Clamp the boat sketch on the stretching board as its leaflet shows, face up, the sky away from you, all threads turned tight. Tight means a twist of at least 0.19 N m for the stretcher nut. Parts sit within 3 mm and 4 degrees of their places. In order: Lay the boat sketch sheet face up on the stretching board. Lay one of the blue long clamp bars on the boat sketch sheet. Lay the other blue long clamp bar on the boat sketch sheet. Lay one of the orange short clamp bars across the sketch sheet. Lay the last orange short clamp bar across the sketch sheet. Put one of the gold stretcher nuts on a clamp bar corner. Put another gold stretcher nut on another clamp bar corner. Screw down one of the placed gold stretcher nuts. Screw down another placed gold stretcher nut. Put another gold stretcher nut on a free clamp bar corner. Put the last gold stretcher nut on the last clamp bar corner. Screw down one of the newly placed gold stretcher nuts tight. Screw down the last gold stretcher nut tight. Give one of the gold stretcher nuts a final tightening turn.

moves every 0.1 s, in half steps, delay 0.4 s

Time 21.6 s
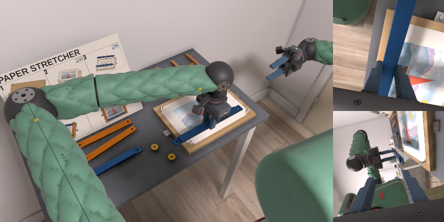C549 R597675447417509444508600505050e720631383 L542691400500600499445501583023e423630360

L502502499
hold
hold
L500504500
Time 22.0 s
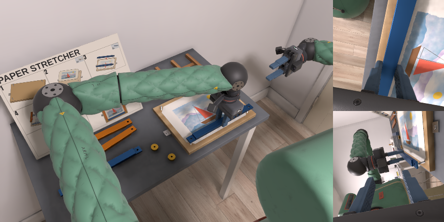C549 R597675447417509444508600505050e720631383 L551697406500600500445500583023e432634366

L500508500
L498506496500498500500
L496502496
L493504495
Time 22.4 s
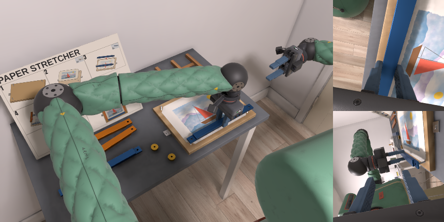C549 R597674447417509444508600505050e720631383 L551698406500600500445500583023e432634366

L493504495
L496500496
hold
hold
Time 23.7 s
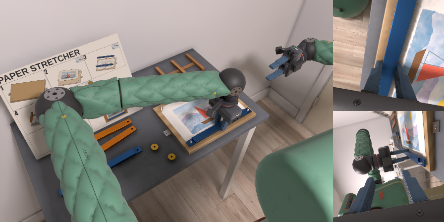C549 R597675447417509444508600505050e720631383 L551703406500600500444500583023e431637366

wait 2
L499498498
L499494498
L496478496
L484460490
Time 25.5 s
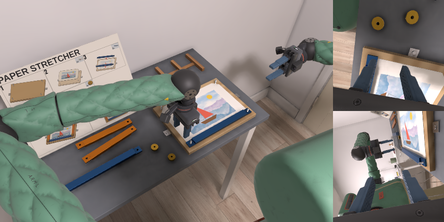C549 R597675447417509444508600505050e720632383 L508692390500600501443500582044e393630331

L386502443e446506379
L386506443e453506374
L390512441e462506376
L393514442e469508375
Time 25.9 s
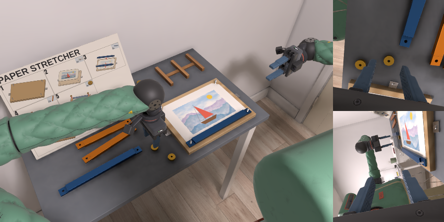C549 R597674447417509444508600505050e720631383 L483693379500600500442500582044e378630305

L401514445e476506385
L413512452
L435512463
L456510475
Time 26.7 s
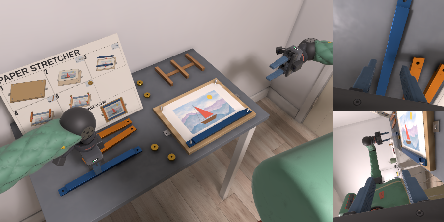C549 R597674447417509445508600505050e720632383 L444697359500600500442500582044e366632260

L516510510
L533524521
L535528525
L527526518
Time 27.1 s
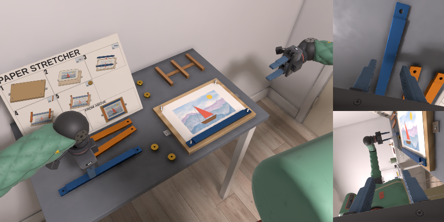C549 R597675447417509444508600505050e720632383 L441698358500600500442500582044e366632257

L518528509503502501500
L508526503e504508521
L502516499
hold
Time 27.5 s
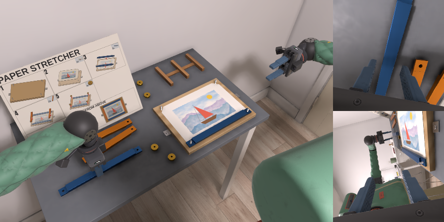C549 R597675447417509444508600505050e720632383 L446703361500600499442500582044e367635265

hold
L499496498500500500460
L499496498500500500460
L498498496500500500460
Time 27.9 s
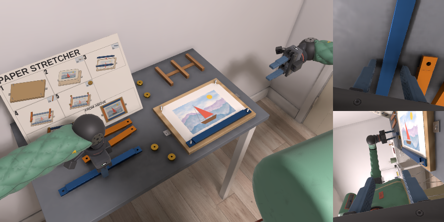C549 R597674447417509444508600505050e720631384 L449708363499600500443499582044e367636268

hold
L501498497500500500476
hold
L499498498
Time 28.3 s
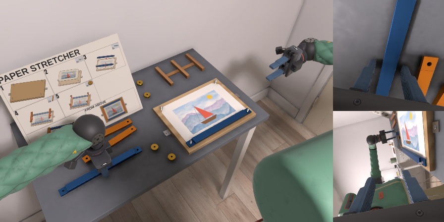C549 R597675447417509444508600505050e720631384 L449708363499600500443499582044e367636268

hold
hold
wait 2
L503478501
L511458508
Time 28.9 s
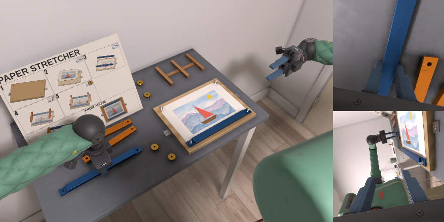C549 R597675447417509444508600505050e720631384 L449708363499600500443500582023e367636268

L533446535
L555446562
L575454583e530484632
L586470591e540484643
L588480595
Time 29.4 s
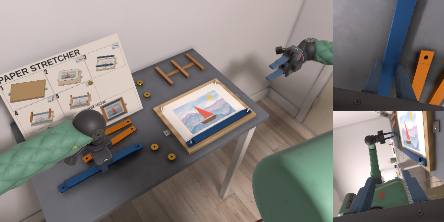C549 R597674447417509444508600505050e720631384 L450703365499600500443499582023e367635270

L589484597
L585486594502502499500
L587488593e569500624
L586490596e575498619
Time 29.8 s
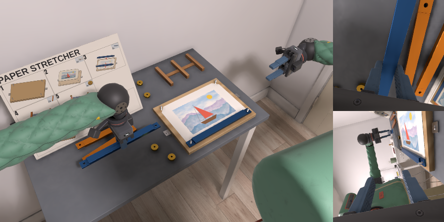C549 R597675447417509444508600505050e720632383 L470695386499600499443500582023e376631302

L587490597e582500615
L584490597e585504607
L585488598e589506603
L586492596e596508597
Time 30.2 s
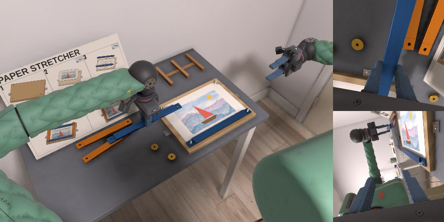C549 R597674447417509444508600505050e720632383 L486693404499600499444500583023e387630322

L585498594e599508591
L581506587
L570514572503502501500
L550524547
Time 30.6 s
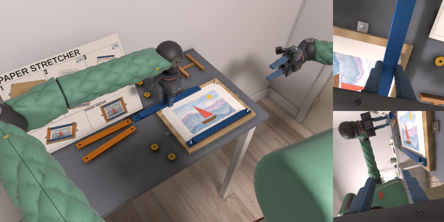C549 R597675447417509444508600505050e720631383 L507691428499600499444500583023e409630349

L530528523
L508518507
hold
hold
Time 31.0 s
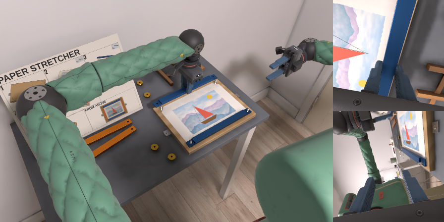C549 R597675447417509444508600505050e720631383 L523695444499600500444500583023e427632363

hold
L501504497
L503510496
L500506496499500498500
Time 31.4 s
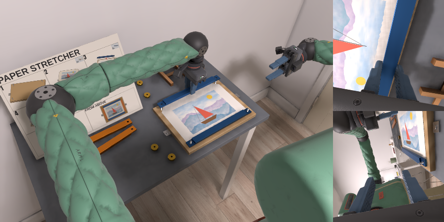C549 R597674447417509444508600505050e720631383 L525697445499600500444499583023e428633364

L496502496
L495504494
L495502494
hold
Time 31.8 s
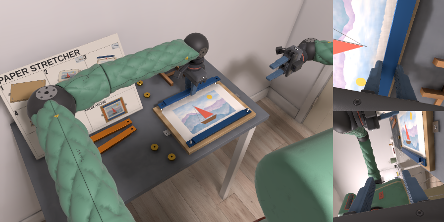C549 R597675447417509444508600505050e720632383 L525698445499600500444499583023e428634364

hold
L497504499
L498510501
L500512500
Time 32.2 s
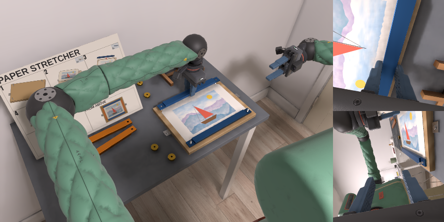C549 R597675447417509444508600505050e720632383 L525699445500600500444500583023e427635363

L500510500
L499508498
L499504498
hold
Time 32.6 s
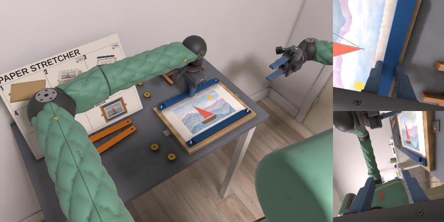C549 R597674447417509444508600505050e720631383 L524702445500600500445500583023e428636363

hold
L499498498502500499515
hold
hold
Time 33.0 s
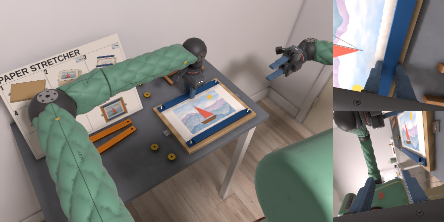C549 R597675447417509444508600505050e720631383 L525703445500600500445500583023e428637364

hold
L500494496
L496478493
L487460488
L463450471500498500500
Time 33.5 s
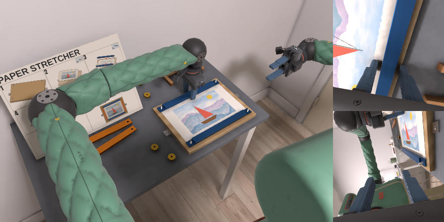C549 R597675447417509444508600505050e720631383 L524704445500600500445500583038e428637363

L437452451
L417458436500496500500
L406470428500494500497
L403488426498492501500
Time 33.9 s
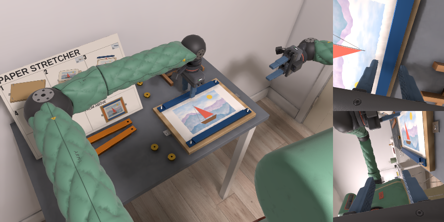C549 R597675447417509444508600505050e720631383 L521697443500600500444500583038e424633361

L399502423498492501500e423502422
L401512422497490499500e425504417
L402514420499490498500
L408512419500492500500
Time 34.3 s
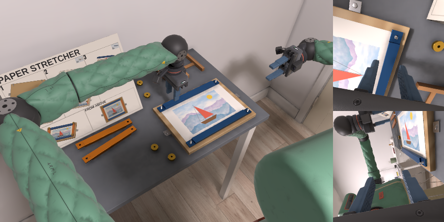C549 R597674447417509444508600505050e720631383 L502691428500600501441499581035e406630346

L410506413498492501500
L411506415
L409508416
L413510425e454502404
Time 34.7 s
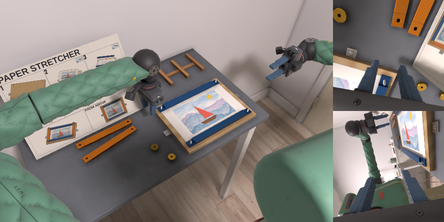C549 R597675447417509444508600505050e720632383 L483694414500600501436499577035e392631330

Re489496514 L421510436
L439508454
L461506470500498500500
L479508486
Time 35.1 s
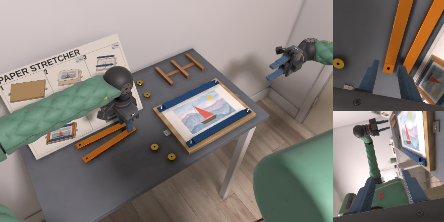C549 R597674447417509444508600505050e720632383 L462696395500600500434500575035e376632302

hold
L501496497
hold
hold
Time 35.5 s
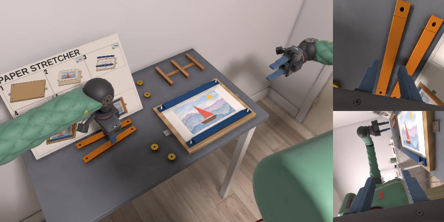C549 R597675447417509444508600505050e720631383 L452698388500600500433500575035e372632292

hold
L499514498
L499528498500502500500
L499534498
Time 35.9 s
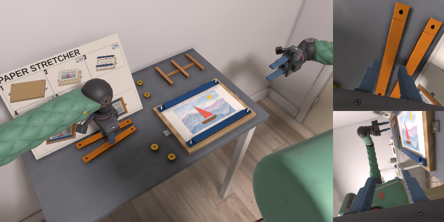C549 R597675447417509444508600505050e720631383 L452698388500600500433500575035e372632291

L499530498
L499526498
L499522498
L499512498
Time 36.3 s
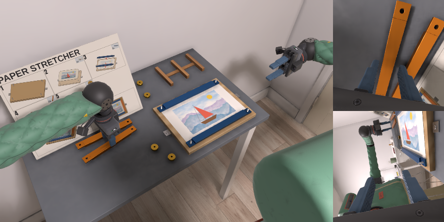C549 R597675447417509444508600505050e720631383 L452703388500600500434500575035e372634291

hold
hold
L498498496500500500465
hold
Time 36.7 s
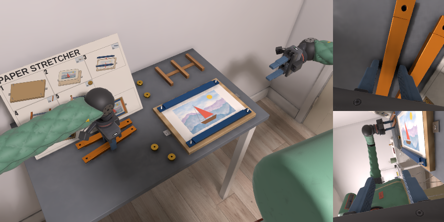C549 R597675447417509444508600505050e720631383 L452708388500600500434500575035e372637291

hold
hold
hold
hold
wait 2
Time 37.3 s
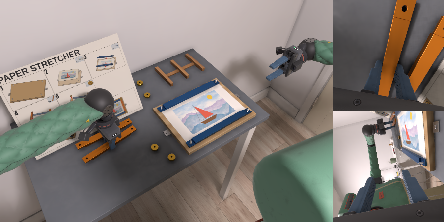C549 R597675447417509444508600505050e720631383 L452708388500600500434500575024e372637291

L504478498
L513458503500496500500
L538444514500480500500
L566442525500460500500
L587456530500438500500
L596472530500420500500e540496594
L601482532500412500500e547498599
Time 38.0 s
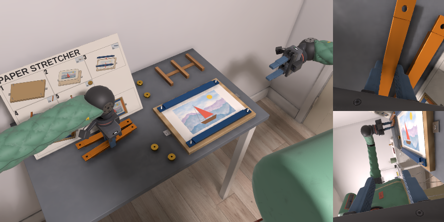C549 R597674447417509444508600505050e720631383 L454703389500600500432500573023e373634295

L603486531502412499500e555498600
L612488531502412499500
L616486531502414499500
L609492530500424500500
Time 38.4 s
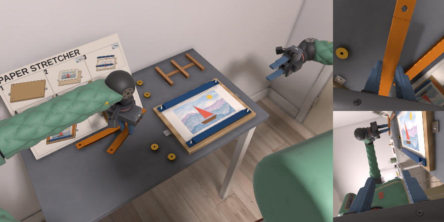C549 R597675447417509444508600505050e720631383 L473695396500600499405500531023e382632313

L592508523500438500500
L564520515502458499500
L530528507502480499500
L512526501499492498500
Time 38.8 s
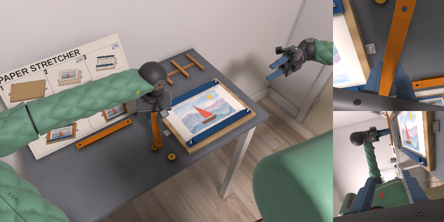C549 R597674447417509444508600505050e720632383 L497693403500600500405500468023e395632334

L504514498
L502500499502500499500
hold
L499496498
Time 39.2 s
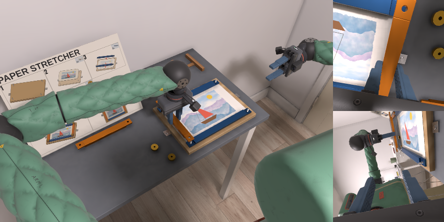C549 R597675447417509444508600505050e720632383 L509698406500600500417500445023e401637341

L499500498
L499504498
L499506498
L501502497
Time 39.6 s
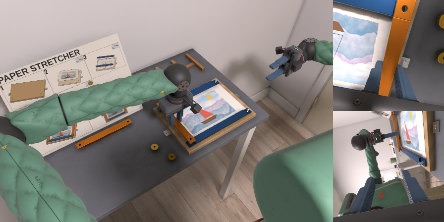C549 R597675447417509444508600505050e720632383 L510699407501600500417500444023e401637341

L502502495
L504504494e509498509
L503504492e512500510
hold
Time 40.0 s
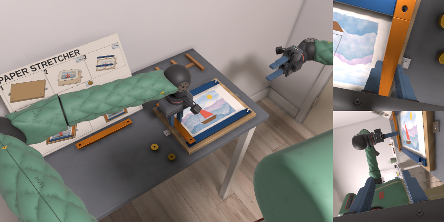C549 R597674447417509444508600505050e720632383 L510700407501600500417501444023e401638341

L500498496500500500500
hold
hold
L498496496
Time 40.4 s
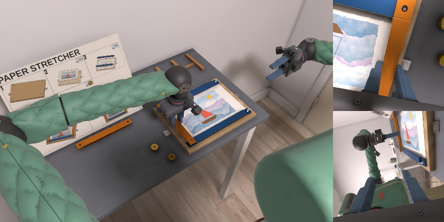C549 R597675447417509444508600505050e720631383 L510701406500600500417500444023e402637341

L496498496
L496504497
L498510496
L498510496
L498506496
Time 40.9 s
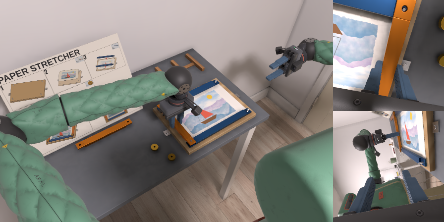C549 R597675447417509444508600505050e720631383 L510701406500600500417500445023e402637341

hold
hold
hold
L498498496500500500515
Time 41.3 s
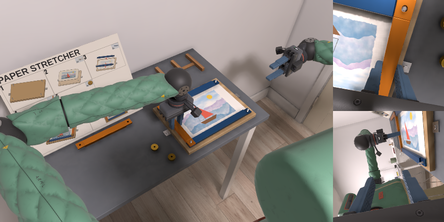C549 R597675447417509444508600505050e720631383 L510703406501600500417501445023e402638341

hold
hold
hold
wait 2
L498486501
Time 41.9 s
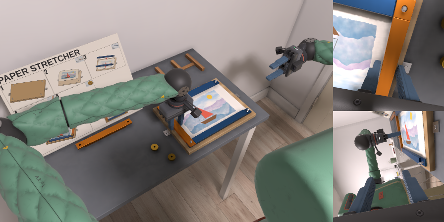C549 R597675447417509444508600505050e720631383 L510704406501600500417501445038e401639341

L496468502
L478456500500510500500
L451460496500532500500
L423470489500558500494
L404482479500580500500
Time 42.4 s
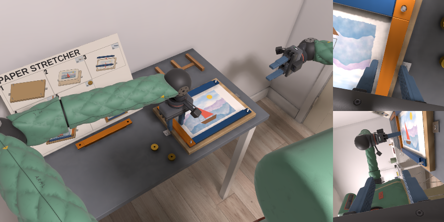C549 R597675447417509444508600505050e720631383 L510702406500600500417500445038e401637341

L396490471500590500500
L400494474500590500500e450494427
L400496479500590500500e455494428
L399498486501586502500e462496434
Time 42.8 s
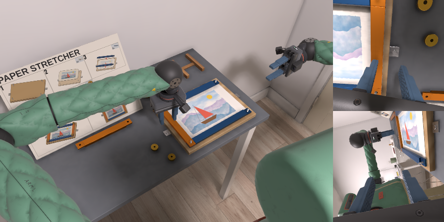C549 R597675447417509444508600505050e720631383 L498695405500600500404500473033e392633330

L394500490501586502500e464496433
L395504492500578500500
L396508494500562500500
L403512495500544500500
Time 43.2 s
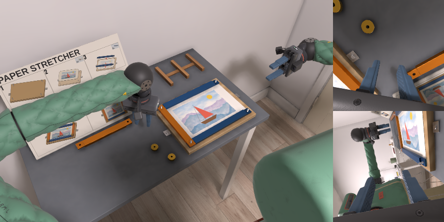C549 R597674447417509444508600505050e720631383 L479694401500600500405501531032e384632317

L430514495500522500500
L460510496500508500500
L480504496501502502500
hold
